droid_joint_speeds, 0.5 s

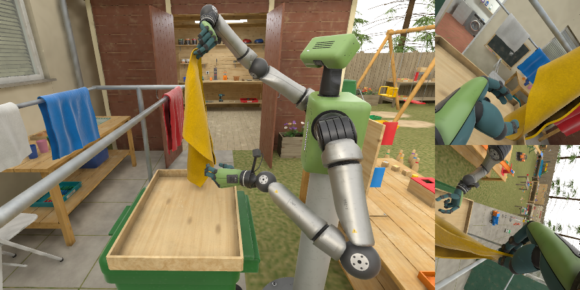R joints 120 0 -58 35 126 -95 -107, 546 105 1487, 47 58 -66, -84 53 -13, 0, tips 16 35 126, 25 49 125, 4 52 126, -10 43 56, -22 42 50. L joints -17 37 -7 141 -8 -34 125, 458 189 1065, 66 -75 -11, -75 -66 -1, 39, tips 15 -20 124, 24 -73 125, 6 -73 125, -10 -40 66, -22 -39 59. Camera 217 979 1473, 26 -90 -36, -96 -27 -1

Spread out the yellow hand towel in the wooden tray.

[0.00, 0.00, 0.00, -0.01, 0.00, 0.00, 0.00, 1.00, 0.000, 0.000, 0.000, 0.000, 0.000, 0.000, 0.000, 0.000, 0.000, 0.000, 0.000, 0.000, 0.000, 0.000, 0.000, -0.06, -0.85, -0.50, -0.11, -1.03, 0.03, 0.06, 0.62, 0.000, 0.007, 0.001, 0.000, -0.003, 0.003, 0.000, -0.005, 0.001, 0.001, 0.000, 0.002, 0.000, 0.000, 0.000]
